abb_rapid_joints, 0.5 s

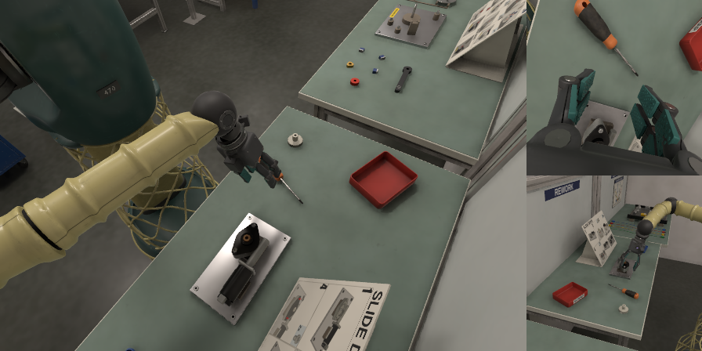R joints 92 25 86 116 78 73 -16, 629 129 136, 20 24 -95, 92 30 27, 64. Torso joints 706. Camera 960 -134 746, -44 36 -83, 71 70 -8
MoveAbsJ [91.7,24.8,86.1,116.1,77.7,72.9,-16.1], vmax, fine, tool0;
g_MoveTo 64.4;
Set_torso [706.0];

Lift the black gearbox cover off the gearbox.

MoveAbsJ [86.2,36.0,89.9,119.9,68.7,65.9,12.0], vmax, fine, tool0;
g_MoveTo 77.7;
Set_torso [704.5];
